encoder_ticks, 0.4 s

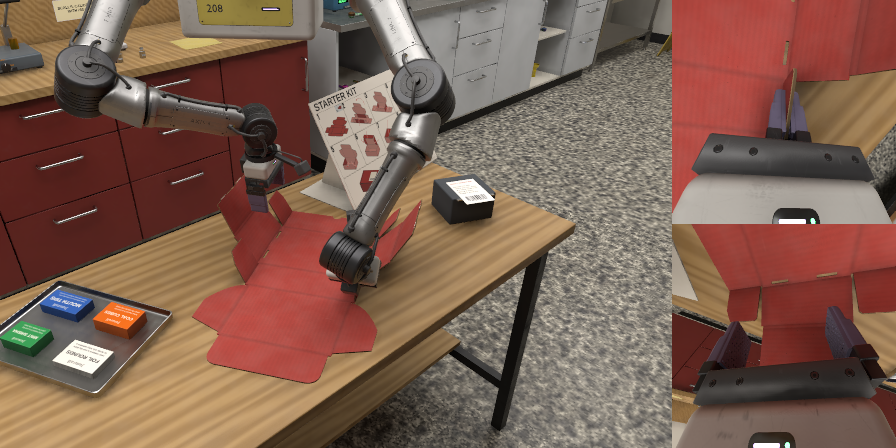R joints 66 4 -118 108 65 -67 33, 243 57 134, -16 3 -99, 97 -18 -16, 94. L joints 59 27 -112 58 102 -84 -159, 413 275 42, -66 11 -74, 16 99 0, 2. Torso joints 529. Base. Camera 1319 316 740, -84 -8 -53, -10 100 0
2802,2095,703,3278,2783,1291,2424,94,2724,2359,771,2713,3208,1094,242,2,529,0,0,2048

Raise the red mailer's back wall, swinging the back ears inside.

2802,2095,703,3280,2783,1290,2425,94,2768,2468,740,2948,3081,1278,390,0,529,0,0,2048
